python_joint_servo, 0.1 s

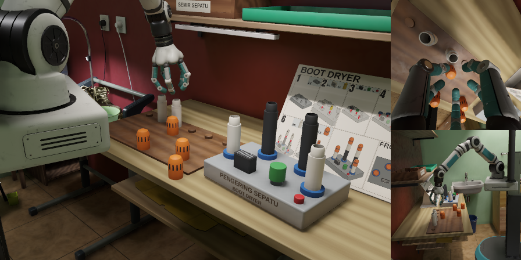R joints -43 42 87 -12 45 141, 547 407 927, 19 -4 -98, 1 -100 4, 51, tips 0 -33 146, 32 -10 147, 20 27 147, -20 27 147, -32 -10 147. Torso joints 693. Base. Camera -1 -692 1254, 47 80 -37, 87 -50 1
arm.servo_j([-0.756, 0.725, 1.522, -0.217, 0.793, 2.462])
arm.gripper.move(0.051)
arm.move_thumb(0.000, -0.033, 0.146)
arm.move_index(0.032, -0.010, 0.147)
arm.move_middle(0.020, 0.027, 0.147)
arm.move_ring(-0.020, 0.027, 0.147)
arm.move_little(-0.032, -0.010, 0.147)
torso.move(0.693)
base.move(0.000, 0.000, 0.000)

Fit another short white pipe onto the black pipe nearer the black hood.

arm.servo_j([-0.812, 0.825, 1.370, -0.205, 0.845, 2.485])
arm.move_index(0.032, -0.010, 0.146)
arm.move_middle(0.020, 0.027, 0.146)
arm.move_little(-0.032, -0.010, 0.146)
